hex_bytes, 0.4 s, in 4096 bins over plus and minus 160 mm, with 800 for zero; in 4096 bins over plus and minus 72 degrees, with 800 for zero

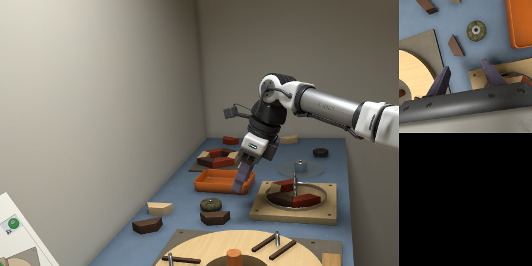R 61 372 882, -40 91 9, 32 5 94, 64. Camera 467, -3 27 96, 100 9 0

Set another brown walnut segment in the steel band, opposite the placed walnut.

9F66DF9C685D7EF64F6B4
